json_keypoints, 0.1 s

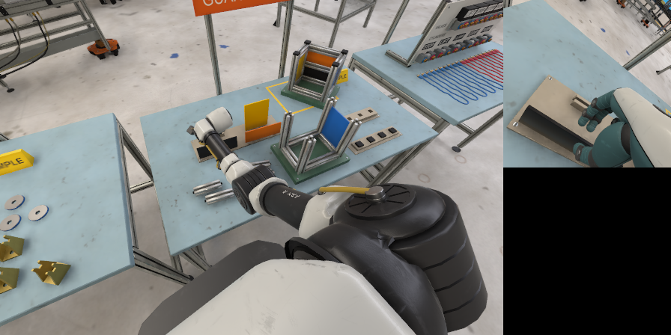R 649 -265 99, 0 0 -100, 98 -21 0, 23, tips 15 28 124, 24 66 125, 7 66 125, -10 40 66, -22 39 59. Base. Head -35 55. Camera 52 -45 766, 47 -33 -82, -57 -82 0
{"arm": {"points": [649.2, -265.1, 218.7, 627.7, -260.5, 98.8, 669.8, -269.5, 98.6], "thumb": [15.2, 27.6, 124.2], "index": [24.1, 65.7, 125.4], "middle": [6.6, 65.6, 125.0], "ring": [-10.3, 40.4, 66.1], "little": [-21.7, 38.6, 59.2]}, "base": [0.0, 0.0, 0.000], "head": [-0.609, 0.959]}

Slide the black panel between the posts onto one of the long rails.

{"arm": {"points": [649.4, -265.4, 197.6, 628.1, -260.9, 77.7, 670.0, -269.9, 77.6], "thumb": [15.1, 27.7, 124.2], "index": [23.4, 66.4, 124.7], "middle": [6.6, 65.5, 125.1], "ring": [-10.4, 40.4, 65.8], "little": [-21.4, 38.6, 59.2]}, "base": [-0.1, 0.0, -0.001], "head": [-0.608, 0.959]}
